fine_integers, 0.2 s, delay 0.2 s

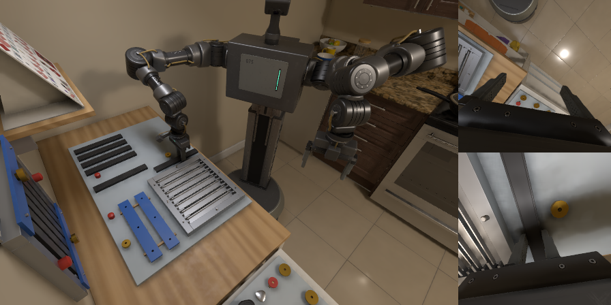R 458 -250 879, 0 0 -100, -43 -90 0, 29. L 517 345 1119, 0 0 -100, 0 100 0, 110. Base. Camera 1106 262 1621, -69 -28 -66, -41 91 4
45839,-24967,87935,30650,-6851,1,2940,51739,34503,111914,2,-31408,4,11000,0,0,0

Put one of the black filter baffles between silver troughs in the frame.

45981,-24811,89974,30659,-6861,11,1989,51739,34489,111917,1,-31410,3,11000,19,0,4
